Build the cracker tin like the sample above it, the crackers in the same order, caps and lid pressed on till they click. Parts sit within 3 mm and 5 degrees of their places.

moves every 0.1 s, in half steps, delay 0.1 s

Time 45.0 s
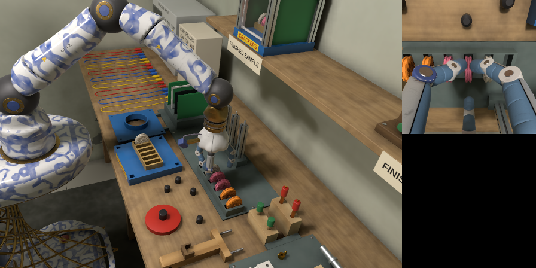C536 R520663433500600500510500600043t500488647i508505647m442533647e451562454

R502540500
R504544501
R502534500
R502520500
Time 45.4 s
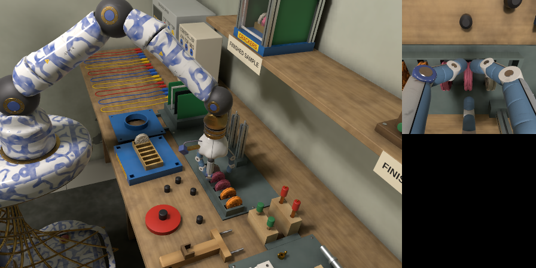C536 R520670433500600500510500600043t500488647i508505647m442533647e454566455

hold
hold
hold
Rt500503500i497498499m505497501
hold
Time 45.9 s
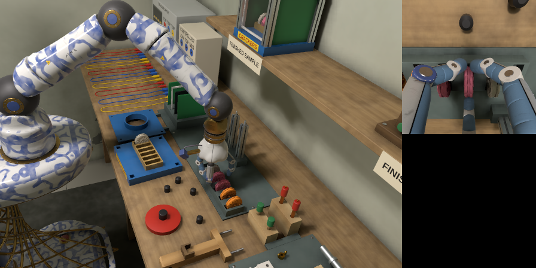C536 R520672433500600500510500600043t500488647i508505647m442533647e455567455

Rt500503500m505497501
Rm505497501
Rm505497500
Rm505497500
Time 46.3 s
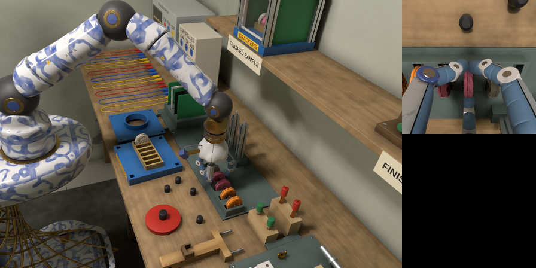C536 R520672433500600500510500600035t500491647i506504646m448530648e455567455

Rm505497500
Ri499499499m505497500
Ri498498498
Ri497498498
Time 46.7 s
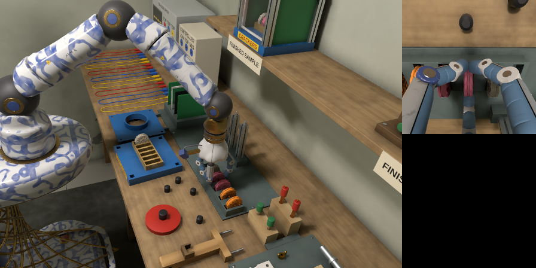C536 R520672433500600500510500600033t500491647i506504646m451528648e455567455

Rt500501499i496497498
Ri496498498
R500496500
R500480500i496499498
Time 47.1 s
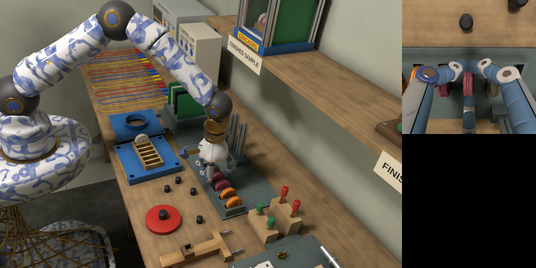C536 R520672433500600500510500600032t500491647i506503646m451528648e455567455

R498462502
R491448504
R484442509
R461450520500500502500
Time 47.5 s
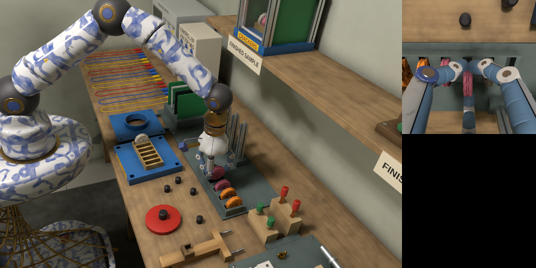C536 R520665434501600500510500600032t500491647i506503646m451528648e451563455

R438464531
R421478540500498500500
R412490544500496500500e434452520
R410494547
